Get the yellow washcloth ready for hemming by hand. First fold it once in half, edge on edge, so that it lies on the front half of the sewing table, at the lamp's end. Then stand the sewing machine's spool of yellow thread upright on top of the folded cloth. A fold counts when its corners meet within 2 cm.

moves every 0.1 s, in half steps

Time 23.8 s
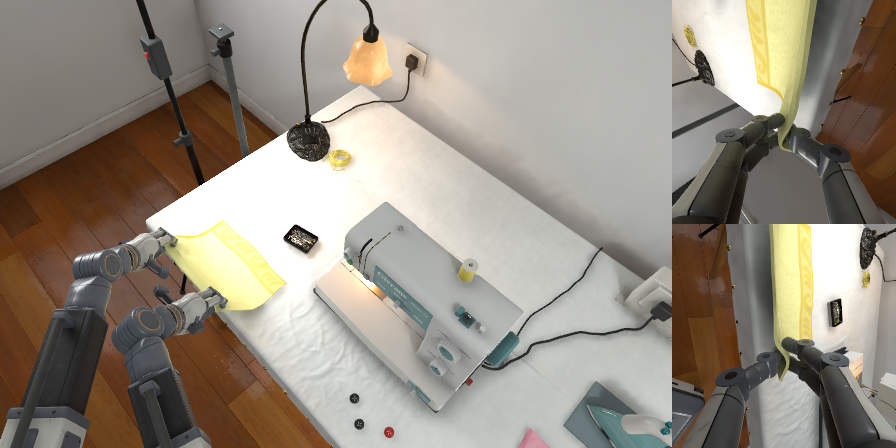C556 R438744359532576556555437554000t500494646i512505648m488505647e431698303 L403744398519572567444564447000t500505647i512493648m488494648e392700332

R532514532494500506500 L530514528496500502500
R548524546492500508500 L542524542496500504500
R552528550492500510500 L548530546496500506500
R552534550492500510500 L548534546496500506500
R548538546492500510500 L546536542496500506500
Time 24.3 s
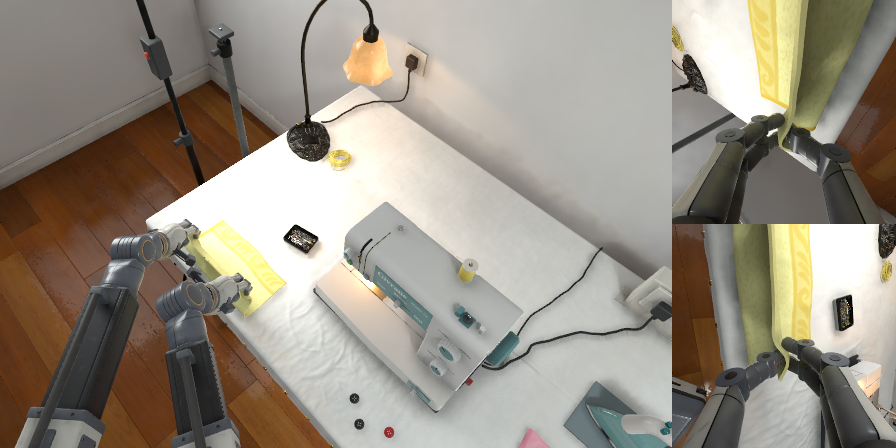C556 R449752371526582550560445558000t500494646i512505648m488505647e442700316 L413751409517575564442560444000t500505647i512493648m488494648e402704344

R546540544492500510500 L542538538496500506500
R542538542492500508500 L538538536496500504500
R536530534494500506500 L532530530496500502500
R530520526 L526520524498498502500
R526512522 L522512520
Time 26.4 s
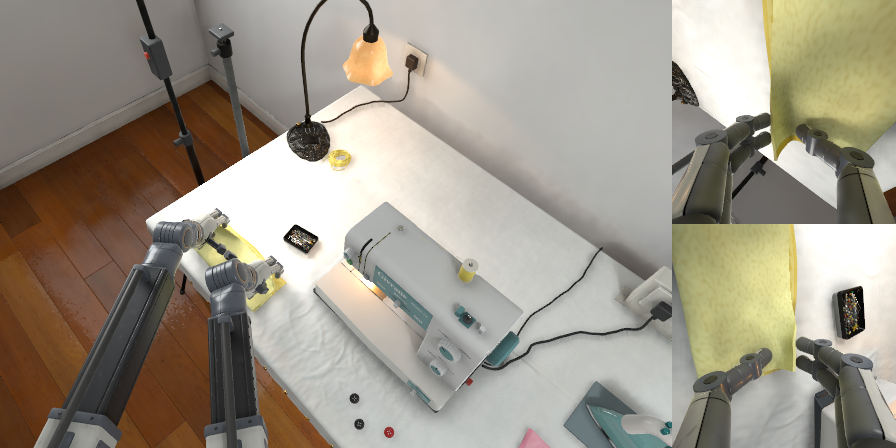C556 R463762385521587545563453562027t500478645i512522646m488521647e456707333 L426762421513578561441556442026t500522645i512479646m488479646e414712359

R504464502t500482500i500518500m500519500 L504466502t500516500i500485500m500485500
R504448502t500480500i500520500m500520500 L502450502t500513500
R504440504 L494442500
R504428504502506506500i500507500 L476438494i500497500m500497500
R502414506502512514500 L454438486
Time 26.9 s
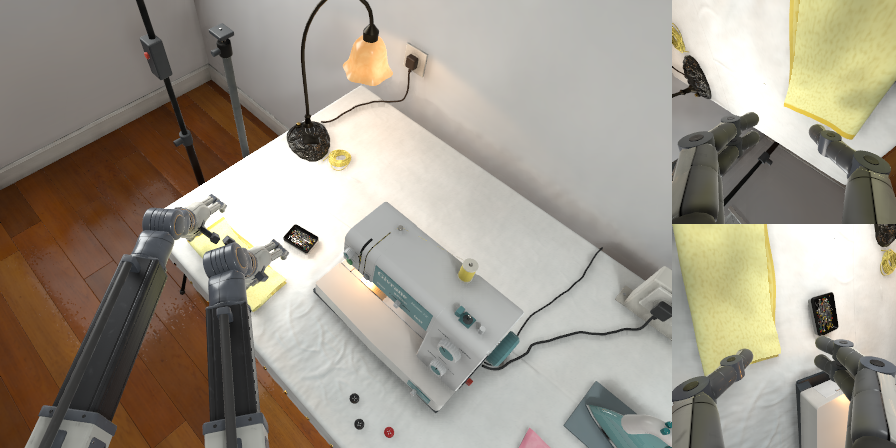C556 R464747386519587545567455559069t500456645i512542647m488542647e457696333 L423748421513578561441556442055t500537645i512465646m488465646e413701359

R500400506502518520500 L436440480
R500392506504520522500 L428448476
R500388504504522522500 L424458472
R500386504504522522500 L422466468
R498386506504522522500 L422472466
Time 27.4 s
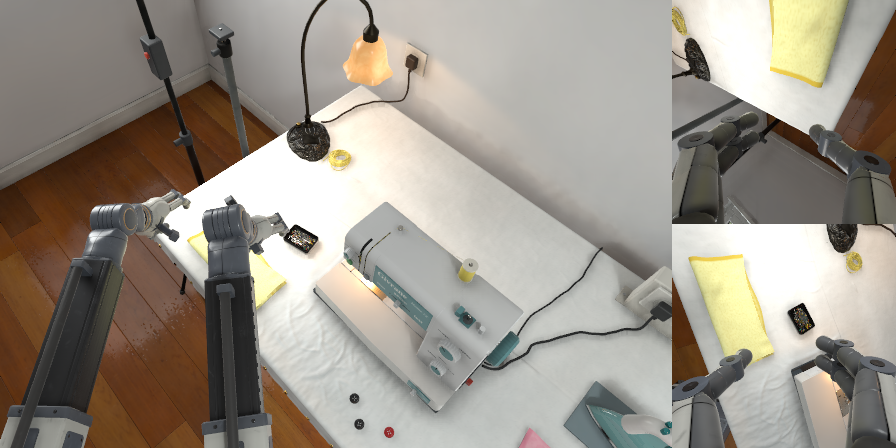C556 R463721388511589545583467545070t500456645i512543647m488543647e461672336 L405737415513578561440556442055t500537645i512464646m488465646e397691352

R498388506504522522500 L420474466
R500388506504522524500 L420474466
R504388504506522524500 L420472466
R510392502506522524500 L428476468
R520396496504524526500 L442480474
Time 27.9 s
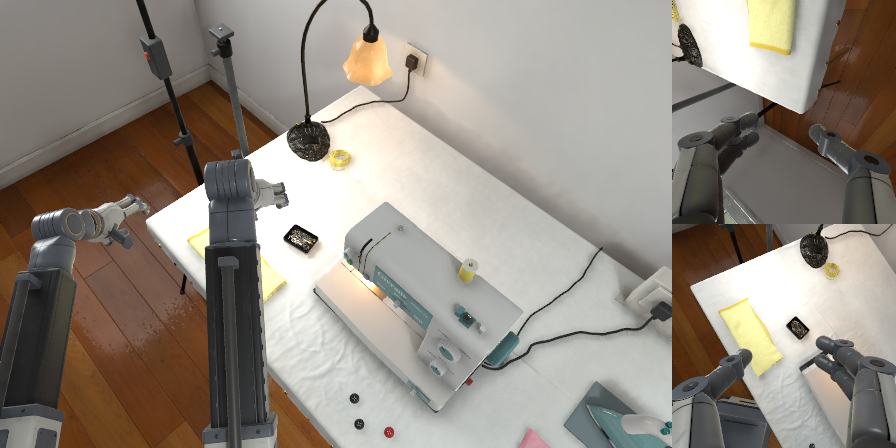C556 R464689389500588548596487524070t500456645i512543647m488543647e466647337 L383731406513578561440556442055t500537645i512464646m488465646e379686344

R536406490504524524500 L464486484
R550418482506524522500 L486492492
R566432474504526514500
R582446468502526506500
R592464462500524502500
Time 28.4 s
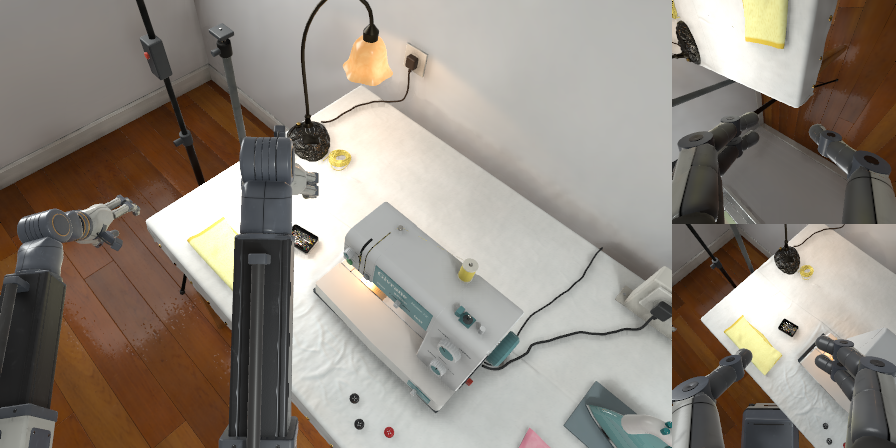C556 R481671384499586550600501500070t500456645i512543647m488543647e480631332 L379730404513578561440556442055t500537645i512464646m488465646e375685342

R600480458500522500500
R602492456500520498500
R602498456500520498500
R600500456500520500500
R600500456500518500500
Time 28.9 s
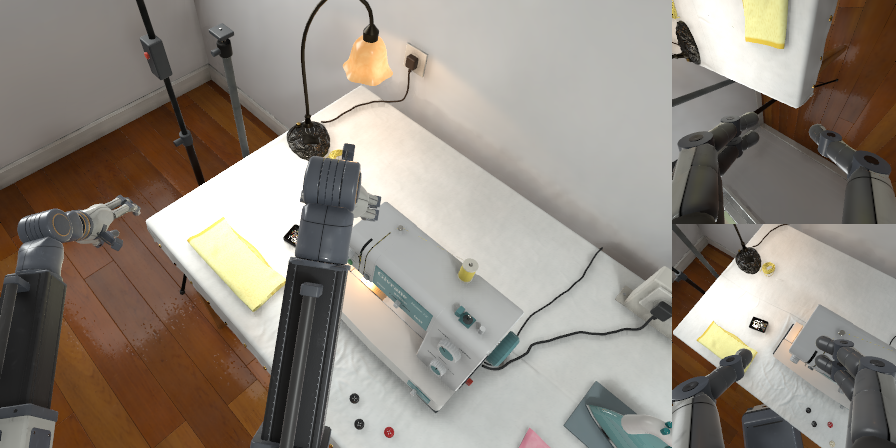C556 R505670374508586550599501483070t500456645i512543647m488543647e498630322 L380730404513578561440556442055t500537645i512464646m488465646e376685342

R600502456500518500500
R600502456500520500500
R602500456498520498500
R602500454498518498500
R600502454500518500500
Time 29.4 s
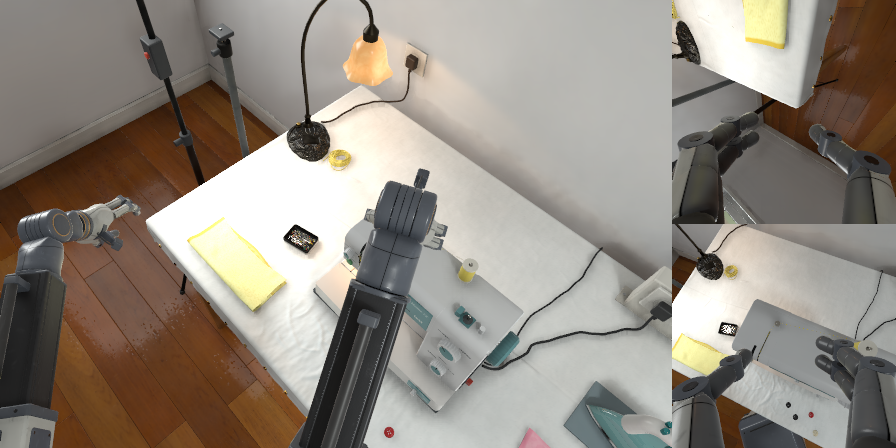C556 R536671362517587547594501465070t500456645i512543647m488543647e517631313 L380730404513578561440556442055t500537645i512464646m488465646e376685342

R596506452500520500500
R588510448500520498500
R576514444500518498500
R560516446500514500500
R546514454500512500500
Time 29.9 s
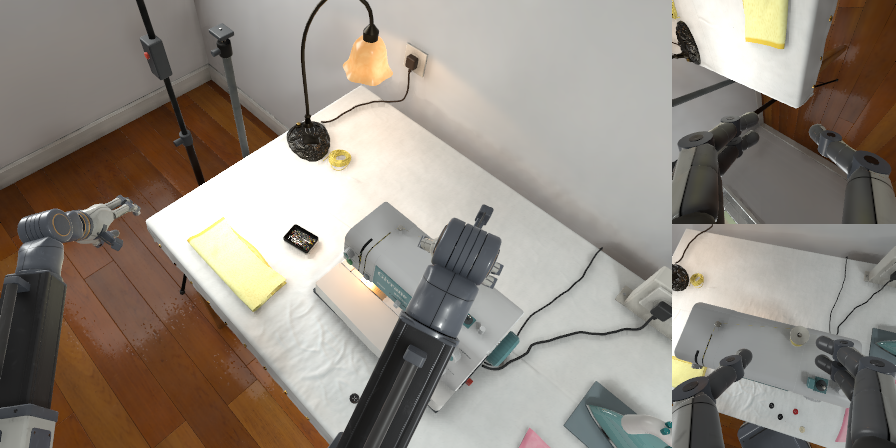C556 R556675349523587544587501451070t500456645i512543647m488543647e531635303 L380730404513578561440556442055t500537645i512464646m488465646e376685342

R528510468
hold
hold
hold
hold
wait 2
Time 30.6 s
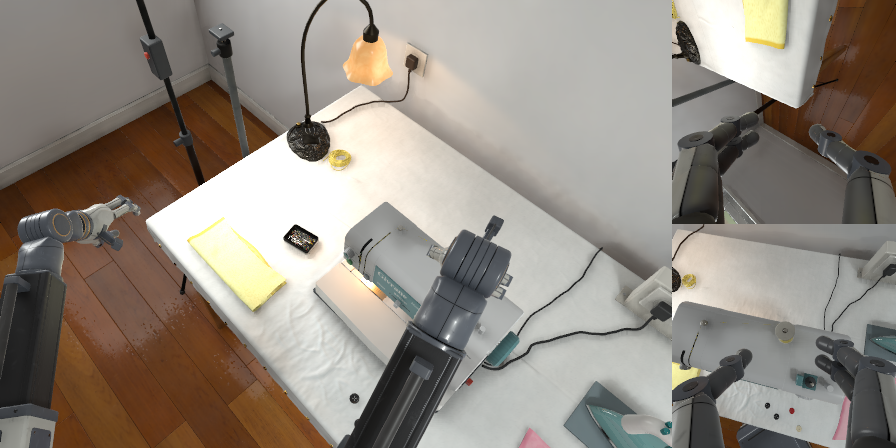C556 R559676346525587544586501450070t500456645i512543647m488543647e533636300 L380730404513578561440556442055t500537645i512464646m488465646e376685342

hold
R504514508t500505500i500495500m500495500
R510532518
R514542524t500505500i500495500m500495500
R514540522t500505500i500495500m500495500
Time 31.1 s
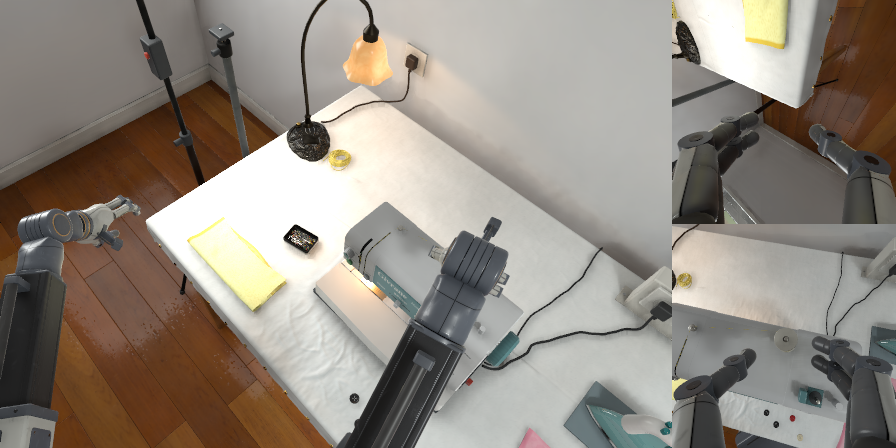C556 R561682350525587543586501450061t500460645i512538647m488538647e535641303 L380730404513578561440556442055t500537645i512464646m488465646e376685342

R512538520t500505500i500495500m500495500
R510532516t500505500i500495500m500495500
R506518508t500505500i500495500m500495500
Rt500505500i500495500m500495500
Rt500505500i500495500m500495500
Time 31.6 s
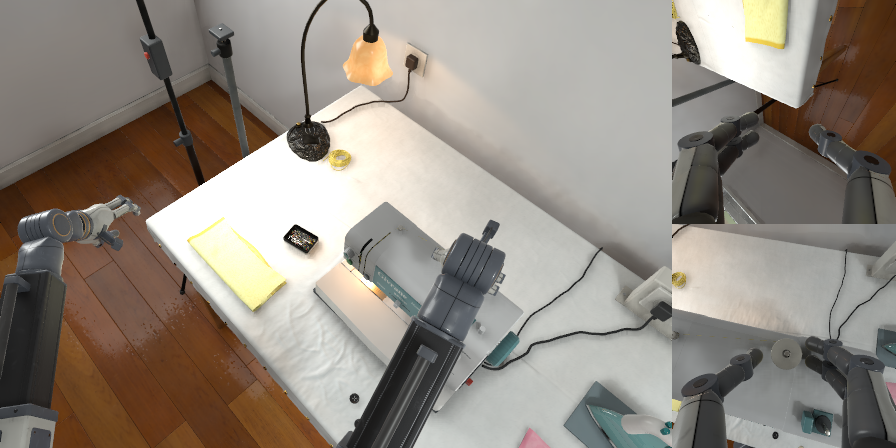C556 R563689353525587544586501450045t500469645i512531647m488531647e537647307 L380730404513578561440556442055t500537645i512464646m488465646e376685342

Rt500505500i500495500m500495500
Rt500505500i500495500m500495500
Rt500505500i500495500m500495500
Rt500505500i500495500m500495500
Rt500505500i500495500m500495500
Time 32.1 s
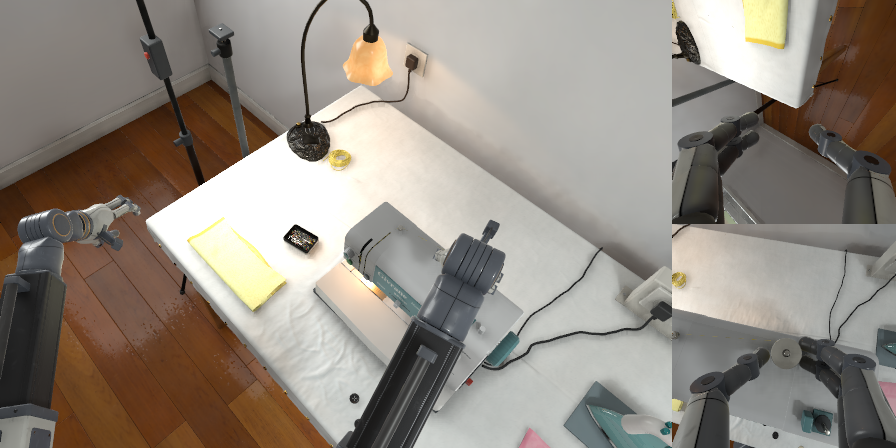C556 R563689353525587544586501450030t500476645i512523647m488523647e537647307 L380730404513578561440556442055t500537645i512464646m488465646e376685342

Rt500505500i500495500m500495500
Rt500505500i500495500m500495500
Rt500505500i500495500m500495500
Rt500505500i500500499m500499500
Rt500509496i500492497m500493497
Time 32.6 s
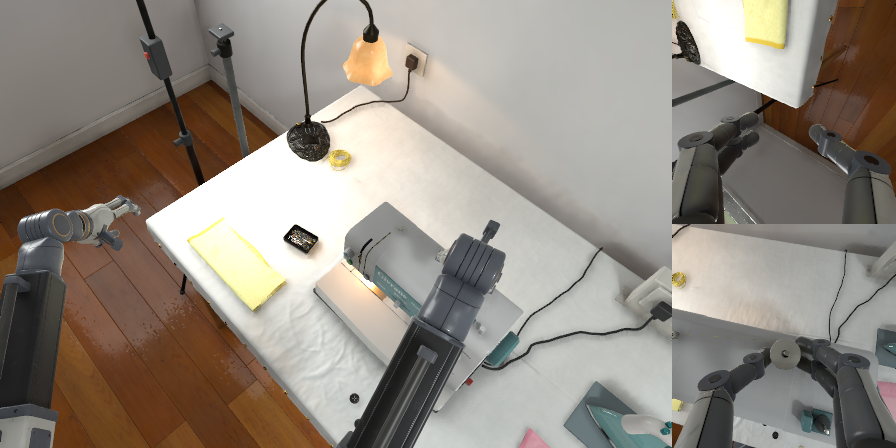C556 R563689353525587544586501450021t500481646i512520647m488520647e537647306 L380730404513578561440556442055t500537645i512464646m488465646e376685342

Rt500518491i500484494m500485494
Rt500525487i500477491m500478491
hold
R500494498
R498480498
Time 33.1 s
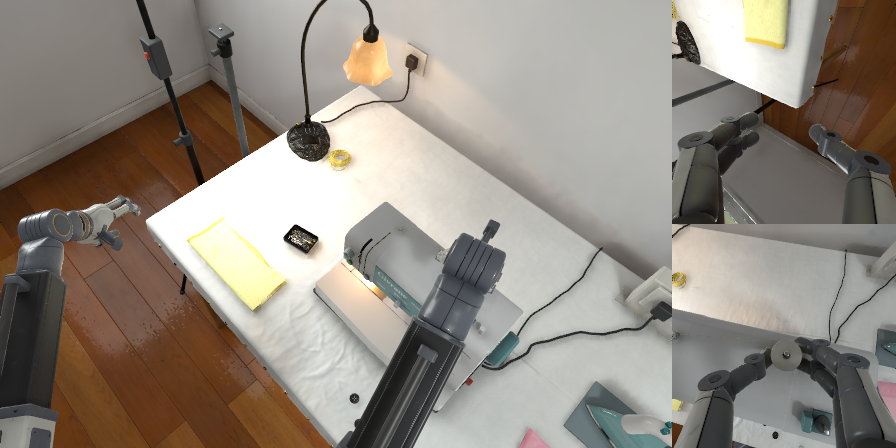C556 R563689353525587544586501450018t500483644i512519646m488518646e537647307 L380730404513578561440556442055t500537645i512464646m488465646e376685342

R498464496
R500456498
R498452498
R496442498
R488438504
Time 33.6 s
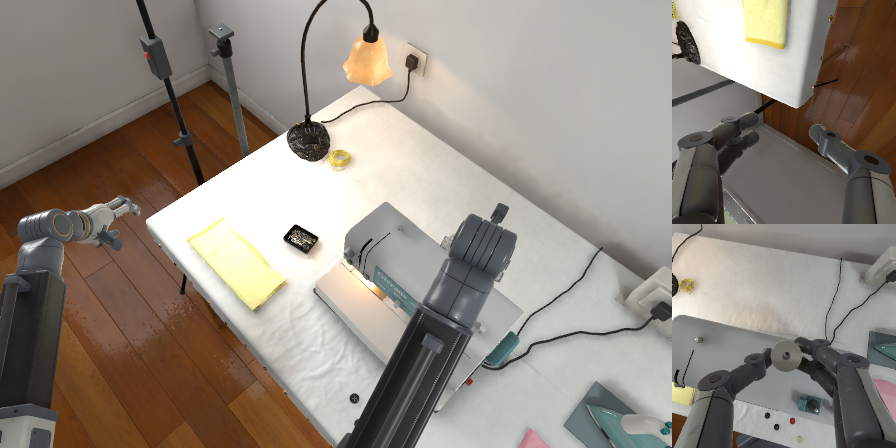C556 R563678353525587544586501450018t500483644i512519646m488518646e537637307 L380730404513578561440556442055t500537645i512464646m488465646e376685342

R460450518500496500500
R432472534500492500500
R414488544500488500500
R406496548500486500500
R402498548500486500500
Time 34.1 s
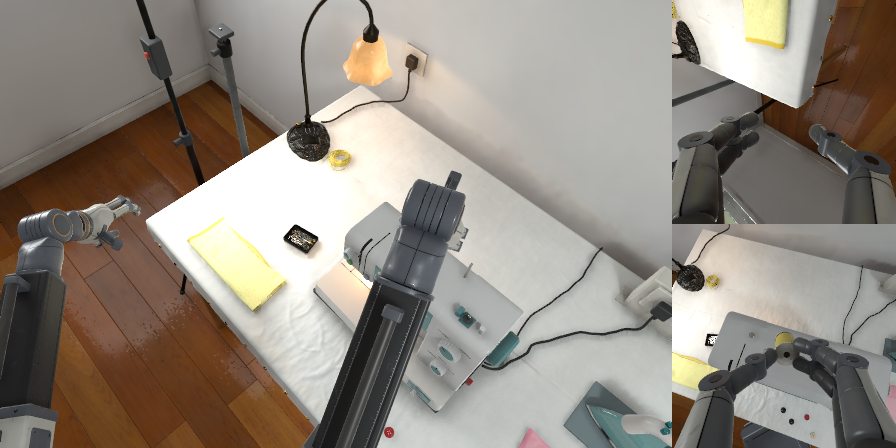C556 R542671364521587545591500458016t500484644i512517646m488517646e524631315 L380730404513578561440556442055t500537645i512464646m488465646e376685342

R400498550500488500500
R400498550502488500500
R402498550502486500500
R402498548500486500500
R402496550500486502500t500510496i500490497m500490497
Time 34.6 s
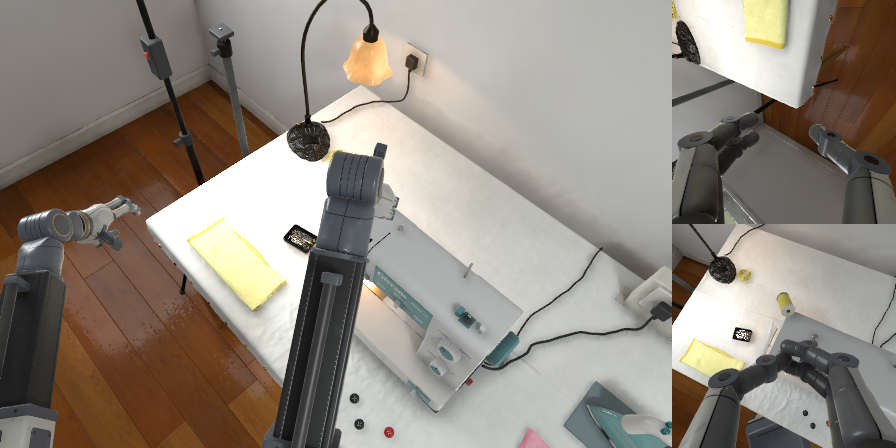C556 R515671378516587547595500469000t500499637i512504641m488504641e504631326 L380730404513578561440556442055t500537645i512464646m488465646e376685342

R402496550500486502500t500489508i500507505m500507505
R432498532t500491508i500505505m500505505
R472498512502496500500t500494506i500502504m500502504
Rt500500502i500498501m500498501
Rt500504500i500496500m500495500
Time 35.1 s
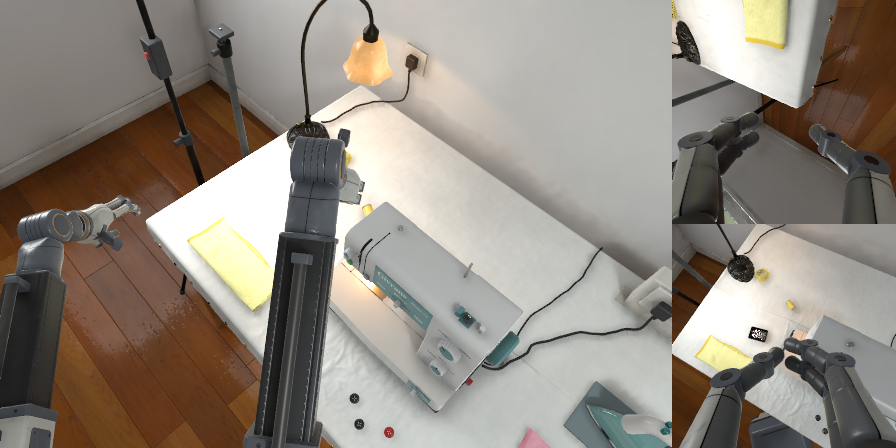C556 R504671384513586549597500474000t500492645i512507647m488507647e494631332 L380730404513578561440556442055t500537645i512464646m488465646e376685342

R500498502t500501500i500500499m500499500
R496498518504502500500t500484505i500516505m500516505
R492500536510504500500t500454507i500542506m500546506
R490504560518508500500t500444502i500553503m500555502
R488506576522510500500t500451495i500546497m500543497
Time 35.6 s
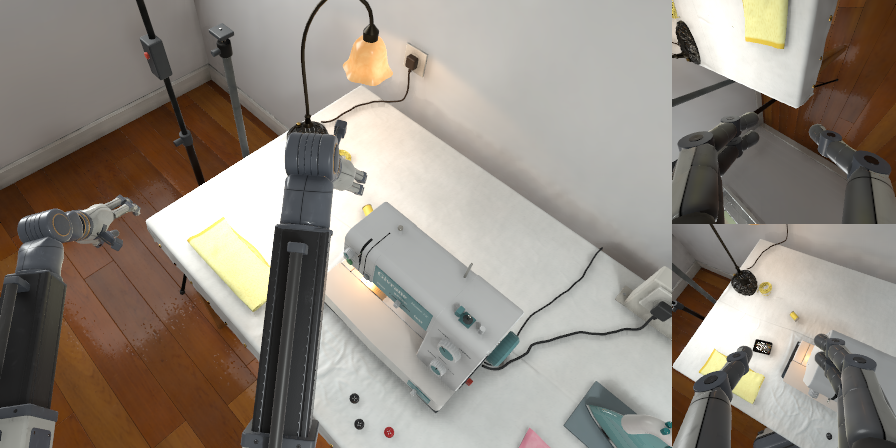C556 R502672394515582556595503470089t500446652i512551653m488552653e492633336 L380730404513578561440556442055t500537645i512464646m488465646e376685342

R488512586526510500500t500471493i500532493m500530493
R490520588528510498500t500486495
R496532586528510498500i500508497
R504544580530512500500
R510556572530512500500
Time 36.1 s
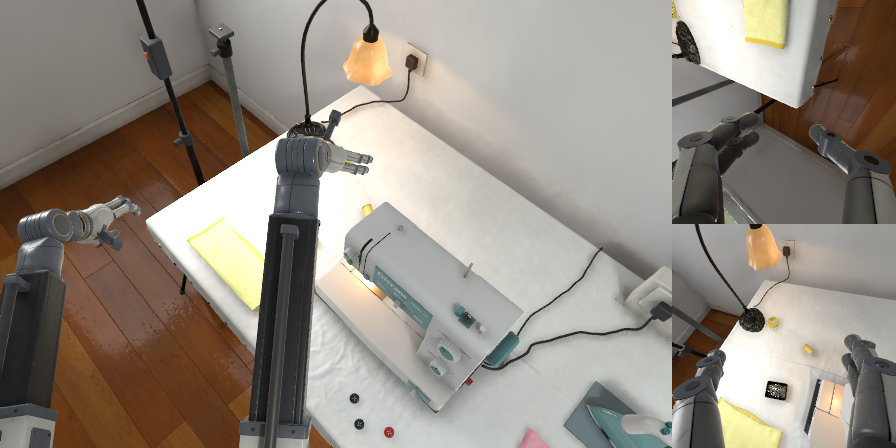C556 R501680416521568570592510463126t500425646i512574647m488574647e488647349 L380730404513578561440556442055t500537645i512464646m488465646e376685342

R514564566528510500500
R518570560528510500500
R524574554528510498500
R524574548526510498500
R522568546524510500500
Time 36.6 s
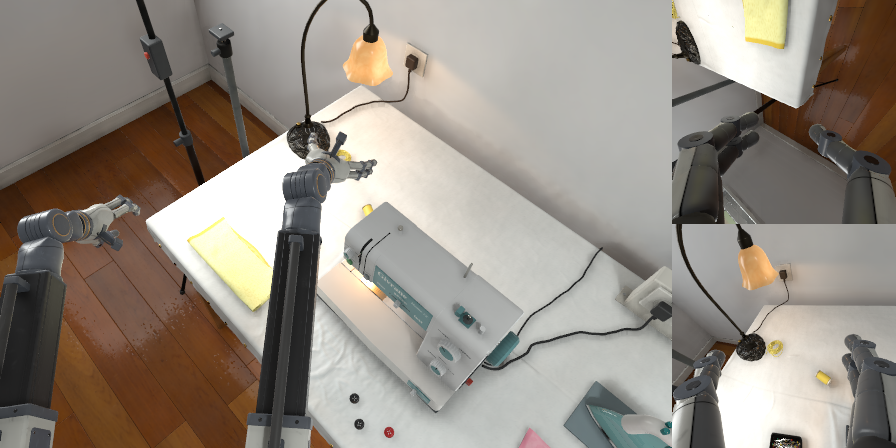C556 R506700434529548583588520457126t500425645i512574647m488574647e488672357 L380730404513578561440556442055t500537645i512464646m488465646e376685342

R518554538520508500500
R512538526514504500500
R506518512508502500500
R502506502
hold
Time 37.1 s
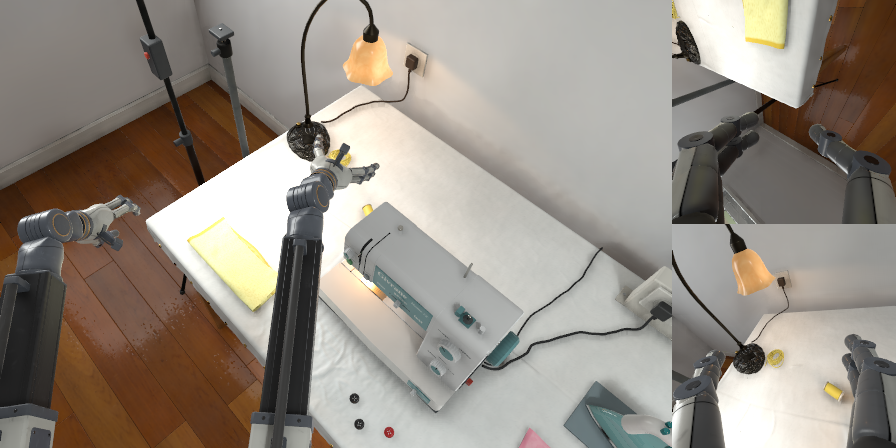C556 R509708439532541586587524456126t500425645i512574647m488574647e489685361 L380730404513578561440556442055t500537645i512464646m488465646e376685342

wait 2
R500498498
R500502498e500506500 L500496498e500500502
R500510498e500514500 Le500502502
R500516498e500520500 Le498504502
R500520498e500524500 Le500504502
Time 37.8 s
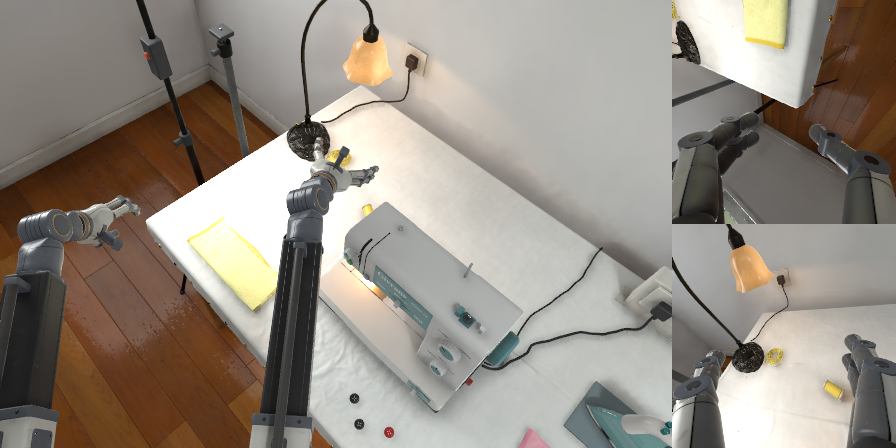C556 R509710439532541586587524456126t500425645i512574647m488574647e489688361 L380730404513578561440556442055t500537645i512464646m488465646e376685342

R500522498e500526500 L500494498e500502502
R500528498e500532500 Le500504502
R500532498e500536500 Le500506502
R500536498e500540500 Le500506502
R500536498e500540500 Le500504502
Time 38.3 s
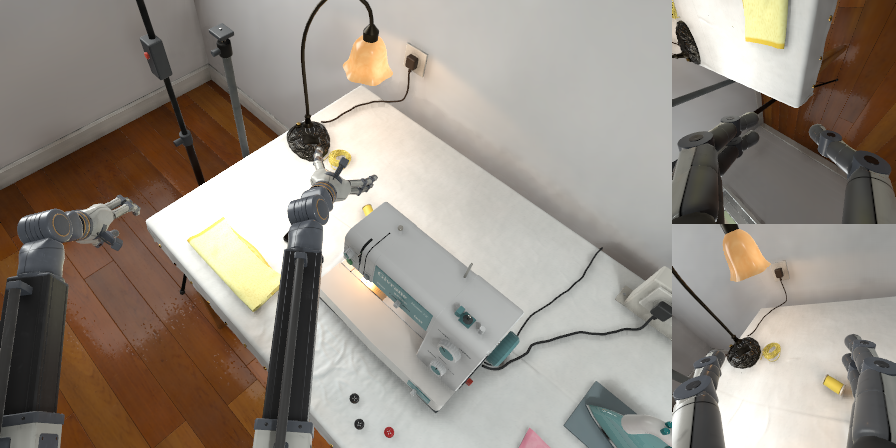C556 R509718439532541586587524456126t500425645i512574647m488574647e489696361 L380730404513578561440556442055t500537645i512464646m488465646e376686342

R500540498e500542500 Le500506502
R500540498e500544500 Le500506502
R500542498e500544500 Le498508502
R500542498e500544500 Le498508502
R500538498e500542500 L500496500e500506504
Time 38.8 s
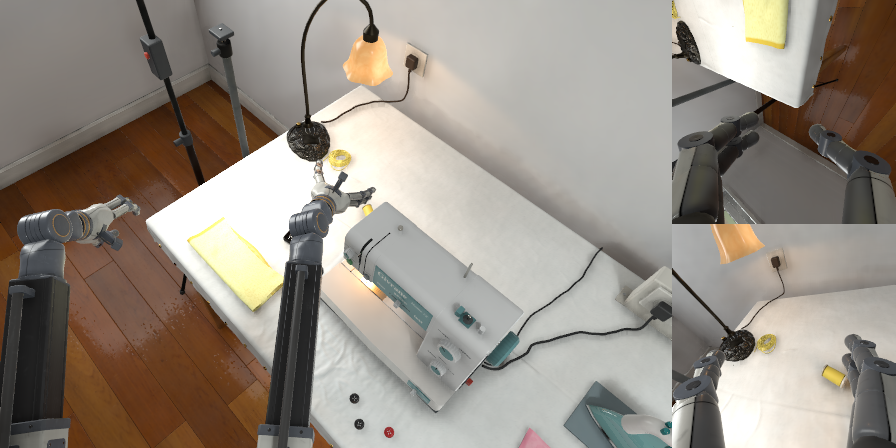C556 R509731439532541586587524456126t500425645i512574647m488574647e489708361 L380730404513578561440556442055t500537645i512464646m488465646e375688342

R500536498e500540500 Le500506504
R500534498e500538500 Le500506502
R500532498e500538502 L500498498e500508502
R500528498e500532502 Le498508502
R500522498e500526502 Le500506502
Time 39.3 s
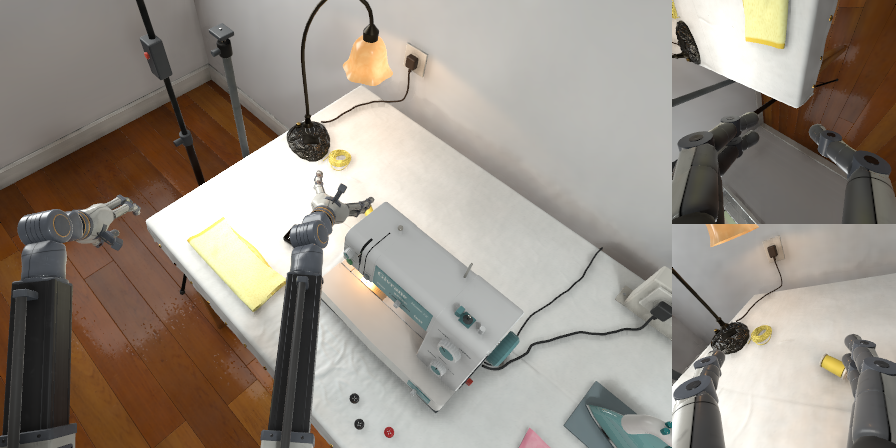C556 R509741439532541586587524456126t500425645i512574647m488574647e489718361 L380730404513578561440556442055t500537645i512464646m488465646e375690343

R500518498 L500498498
R500514498e500518502 Le498506502
R500510498
R500506498
hold
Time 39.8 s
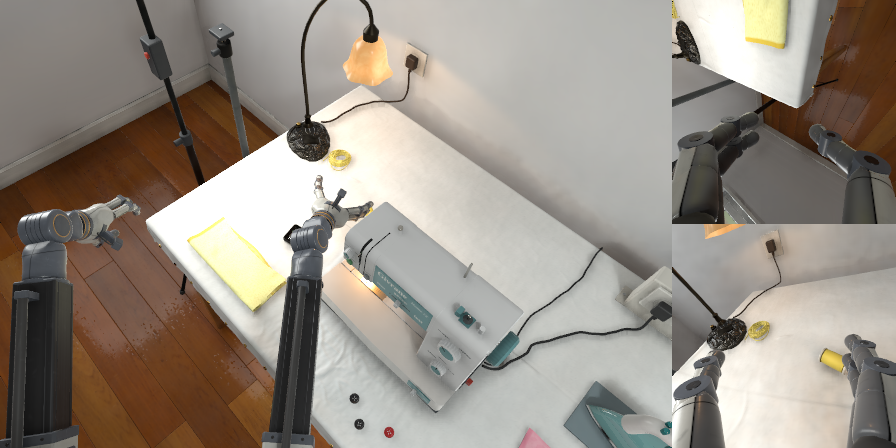C556 R509745439532541586587524456126t500425645i512574647m488574647e489722361 L380730404513578561440556442055t500537645i512464646m488465646e375690343

hold
hold
R502498500500500498500
R504508500500496492500
R506518502500490484500
R510530504502486476500
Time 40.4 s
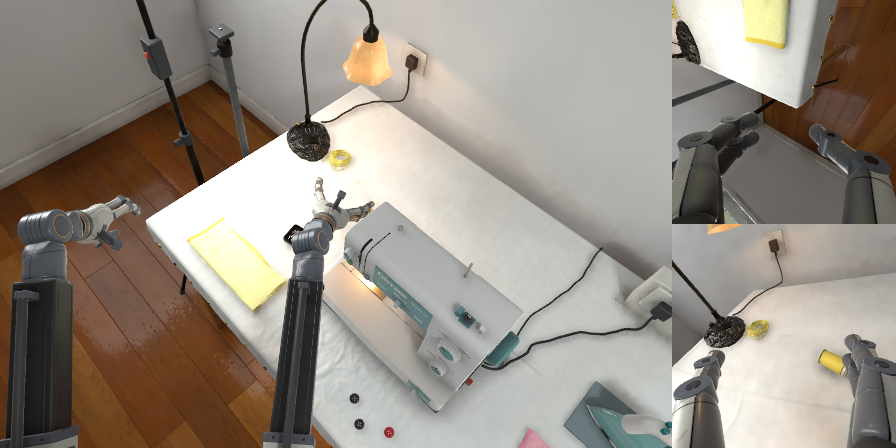C556 R509747439531539587589519459126t500425645i512574647m488574647e490725361 L380730404513578561440556442055t500537645i512464646m488465646e375690343

R514536504502484472500
R514532504500484474500
R512528504500488480500
R510522506502492488500
R510520506
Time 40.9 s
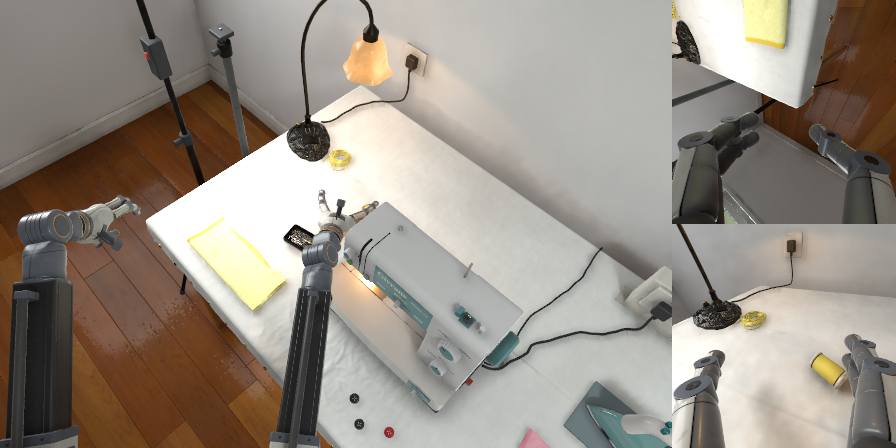C556 R512756441528532591596500471126t500425645i512574647m488574647e494736361 L380730404513578561440556442055t500537645i512464646m488465646e375690343

R506514502
R500512498
R488506494
R476502490
R466498486
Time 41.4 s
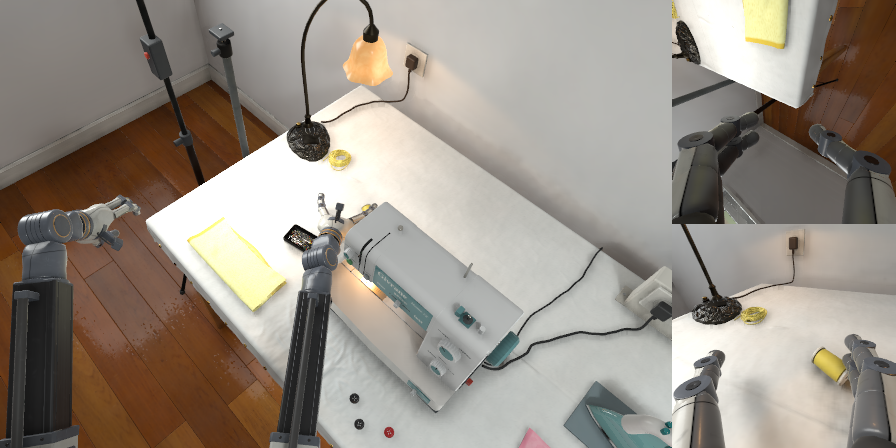C556 R511759441528531591596500471126t500425645i512574647m488574647e493739360 L380730404513578561440556442055t500537645i512464646m488465646e375690343

R464500486
R464498486
R466494484
R474482486m500499500
R490470488500502500500
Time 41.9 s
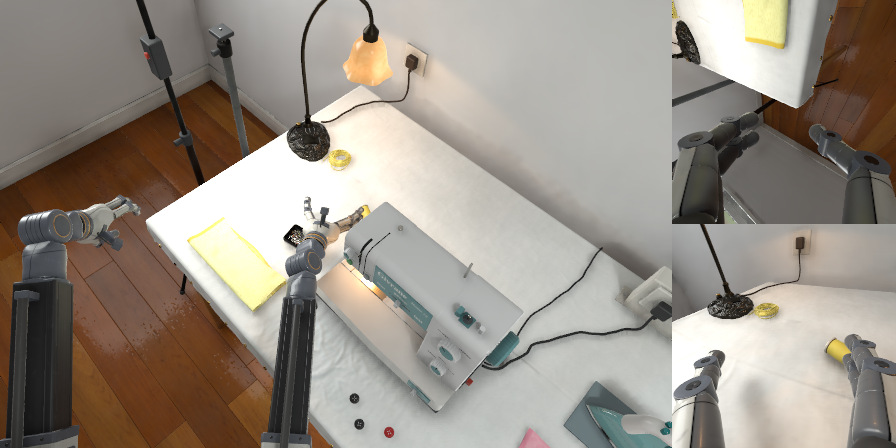C556 R502758437528531591596500471126t500425645i512574647m488574647e485738356 L380730404513578561440556442055t500537645i512464646m488465646e375690343

R514474494496508502500
R534484498494514502500
R544492502494516502500
R542496502496514502500
R526496500
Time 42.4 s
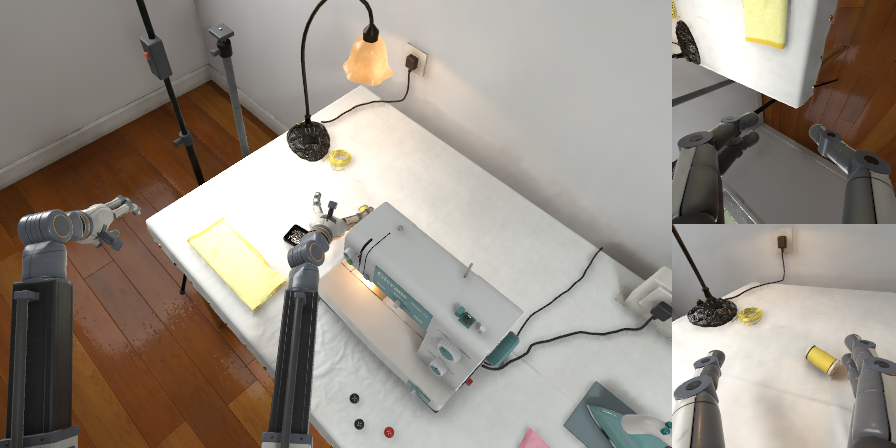C556 R510754437537536586592500461126t500425645i512574647m488573647e487733359 L380730404513578561440556442055t500537645i512464646m488465646e375690343

hold
hold
hold
R502500506502494500500
R504502512504486498500
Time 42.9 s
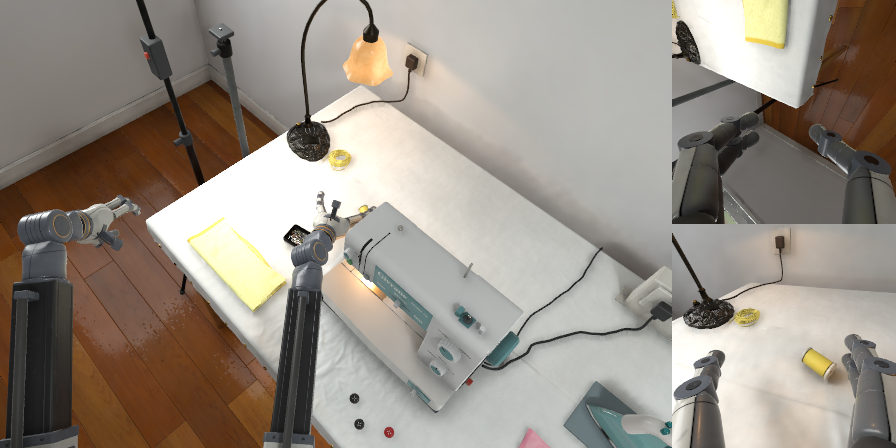C556 R511754438536535586592500462126t500425645i512574647m488573647e489733360 L380730404513578561440556442055t500537645i512464646m488465646e375690343

R506504514504482498500
R506504514504484498500
R506506512504490500500
R504512510
R502516506500498500500
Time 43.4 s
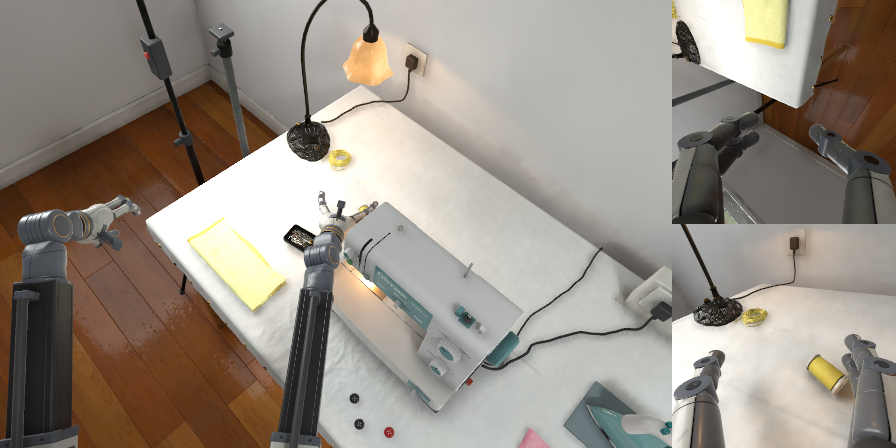C556 R512757442526532591596500472126t500425645i512574647m488573647e495737361 L380730404513578561440556442055t500537645i512464646m488465646e375690343

R500516502
hold
R496500498
R486498494
R474498488
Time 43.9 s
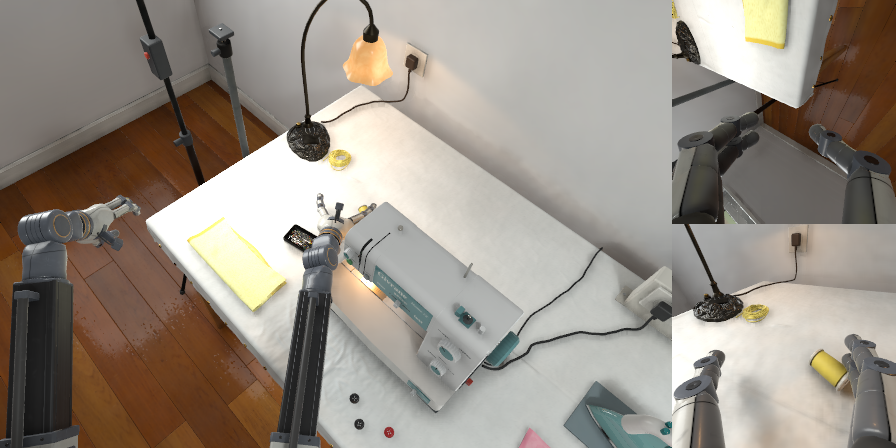C556 R510760442526533591596500472126t500425645i512574647m488574646e494739361 L380730404513578561440556442055t500537645i512464646m488465646e375690343

R466496486
R464498486
R464500486
R464500486
R466500486
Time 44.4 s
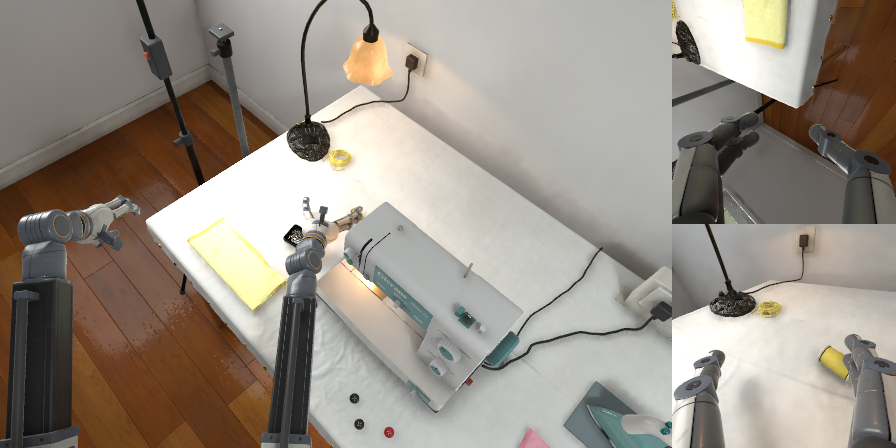C556 R501759438526532591596499473126t500425645i512574647m488574646e486738358 L380730404513578561440556442055t500537645i512464646m488465646e375691343

R472494486
R482480488
R498468490500504502500m500500501
R518472494496510502500
R534484498492514504500
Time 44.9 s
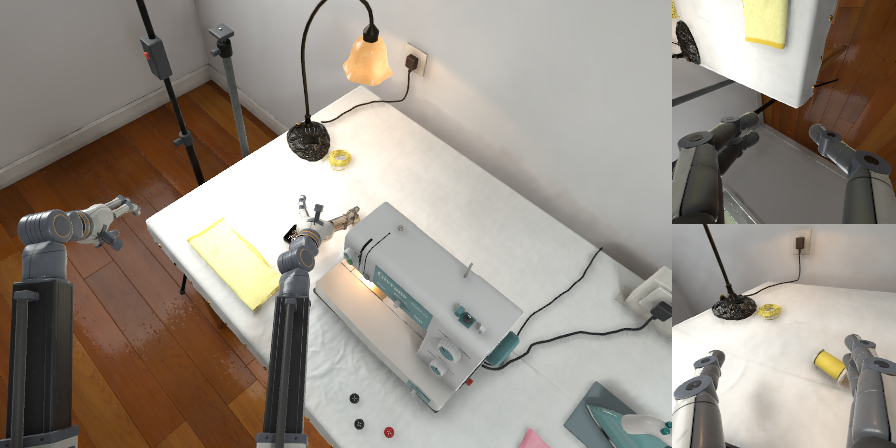C556 R499755436529534589595500469126t500425645i512574647m488575647e482734356 L380730404513578561440556442055t500537645i512464646m488465646e375690343

R542492498492516504500m500499500
R538496498494516502500
R522496498496510502500
hold
hold
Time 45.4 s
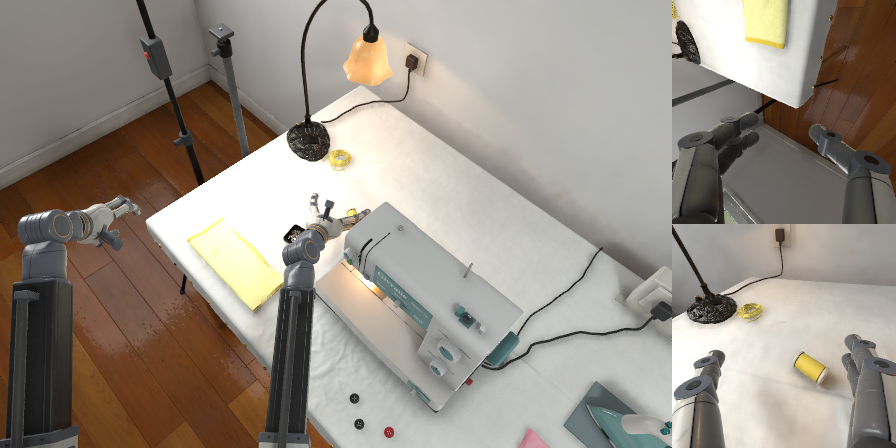C556 R507754436537539584592500460126t500425645i512574647m488573647e485731359 L380730404513578561440556442055t500537645i512464646m488465646e375690343

hold
R496508490498500500500t500509500i500492500m500492500
R494520482494498502500t500513500i500488500m500488500
R492526478494498502500t500512500i500489500m500489500
R492524480494498502500t500508499i500490499m500490499
R492520488496498502500t500506500i500496500m500497500
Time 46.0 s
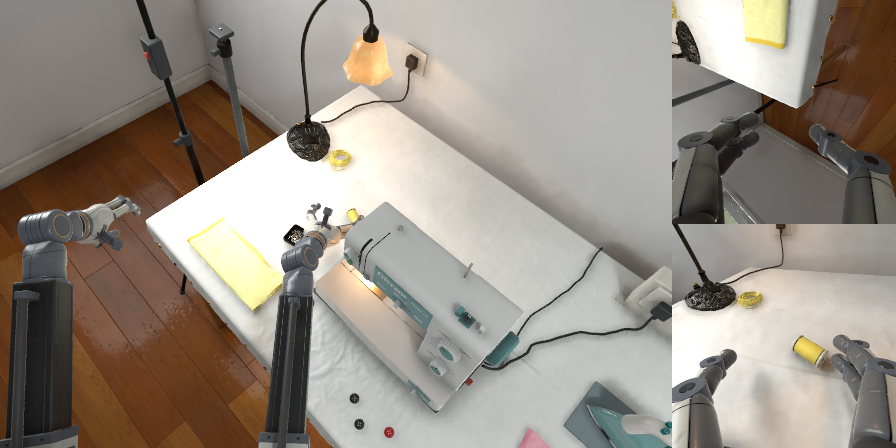C556 R505760432535543583592500461103t500439646i512560647m488559647e484733356 L380730404513578561440556442055t500537645i512464646m488465646e375690343

R494516496i500496500m500497500
R496508504t500501502i500495501m500495501
R494500508t500498500i500498500m500498500
R492496508t500502500i500497500m500498500
R490496506t500514500i500490500m500491500
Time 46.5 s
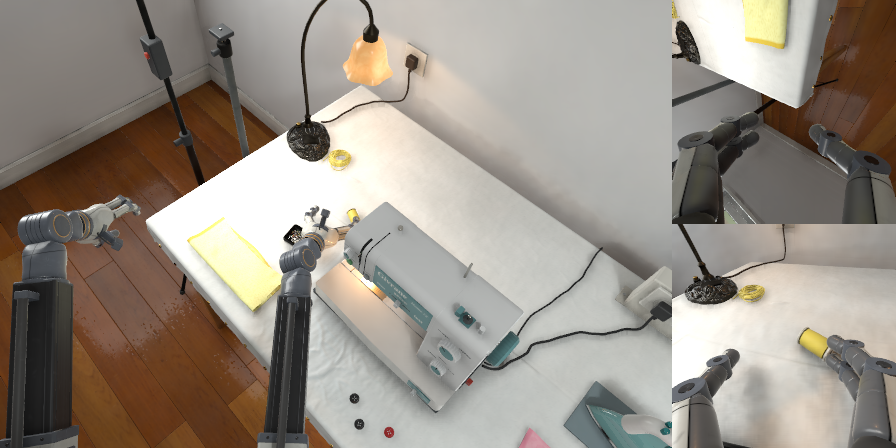C556 R503762433535544583592500461096t500442646i512554647m488555647e483735357 L380730404513578561440556442055t500537645i512464646m488465646e375690343

R488496504t500502500i500499500m500499500
R484496504t500497499i500504499m500503499
R482496504t500494499
R482498504
R484498504i500502500
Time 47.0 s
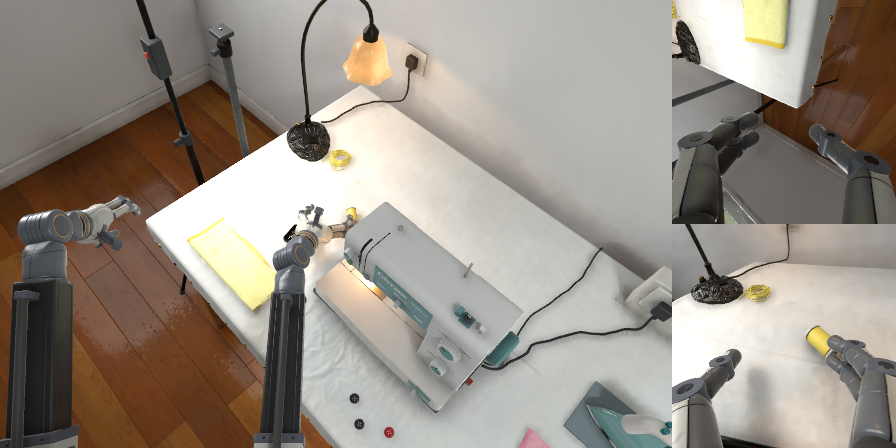C556 R499762435535544583592500461095t500443646i512555646m488556646e479735359 L380730404513578561440556442055t500537645i512464646m488465646e375690343

R484498506
R484496508
R486496506
R492492496
R498488486498500500500
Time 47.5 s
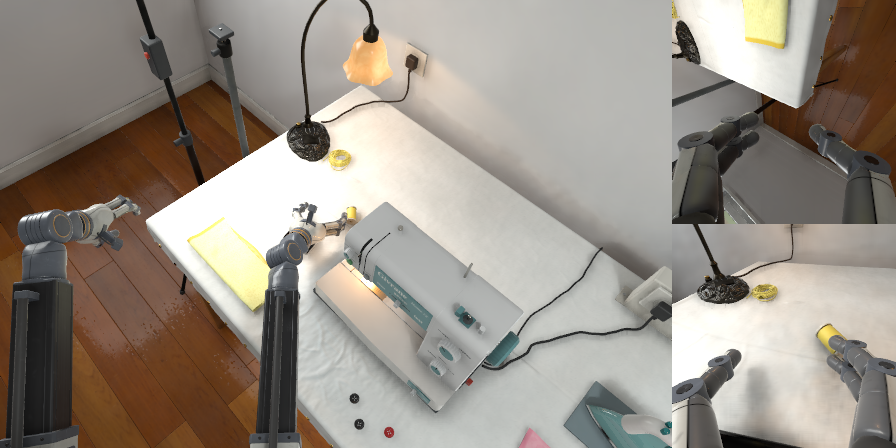C556 R496762436535544583592500461096t500443646i512556646m488556646e476735360 L380730404513578561440556442055t500537645i512464646m488465646e375690343

R516490482496498498500
R534496484492496496500
R544498486490496494500
R544498488492498494500
R540498488492498496500
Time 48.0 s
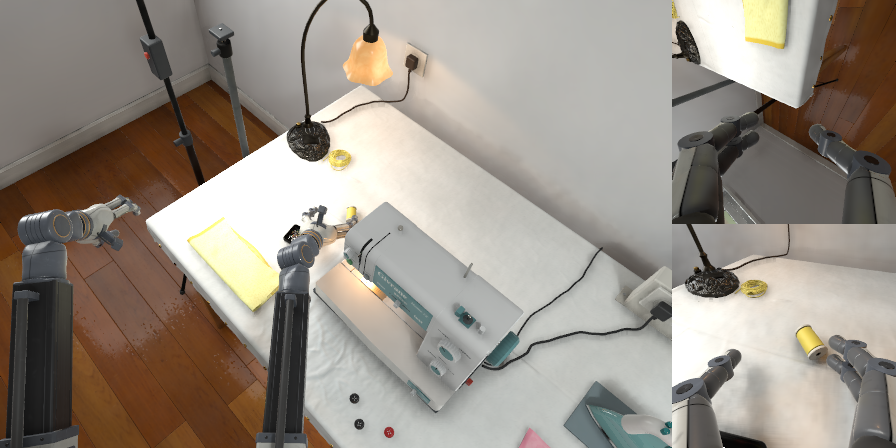C556 R502761433535548581593495464096t500443646i512556646m488556646e483732357 L380730404513578561440556442055t500537645i512464646m488465646e375690343

R536498488492498496500
R522498492
hold
hold
hold
R504498504500498496500t500506500i500494500m500494500
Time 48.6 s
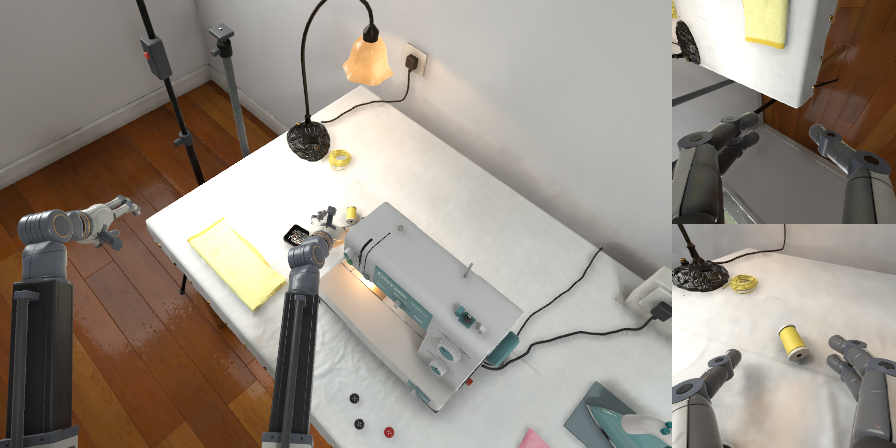C556 R509762431535550579593491465096t500443646i512556646m488556646e487732357 L380730404513578561440556442055t500537645i512464646m488465646e375690343

R510500508498496492500
R514500510496496492500i500494500m500494500
R514500510498494492500i500494500m500494500
R512500510498494490500i500494500m500494500
R512502510498494490500t500501500i500494500m500494500
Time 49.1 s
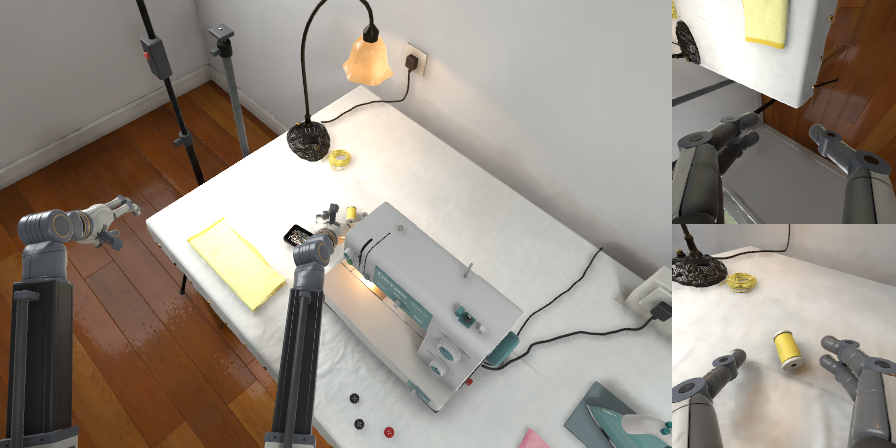C556 R512763434535549580594483469081t500449646i512547646m488547646e490733360 L380730404513578561440556442055t500537645i512464646m488465646e375690343

R512502510498494492500t500503500i500494500m500494500
R512502508498496492500t500504500i500495500m500494500
R508500504t500504500i500495500m500495500
R504500502t500504500i500495500m500495500
R500500500t500504500i500495500m500495500
